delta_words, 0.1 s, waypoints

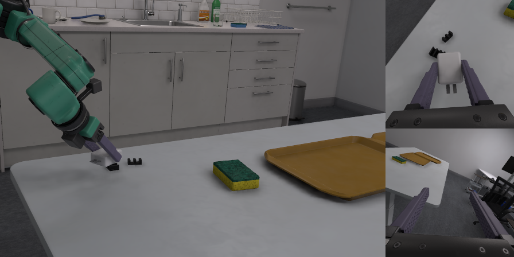R -260 172 178, 85 7 52, 51 -31 -80, 80. L -169 364 924, 34 71 61, 88 -1 -48, 44. Camera 426, 2 30 95, 100 -6 0

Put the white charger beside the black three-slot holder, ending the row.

R left 1 tipaway 0 L left 65 down 26 away 25 ccw 3 close 10
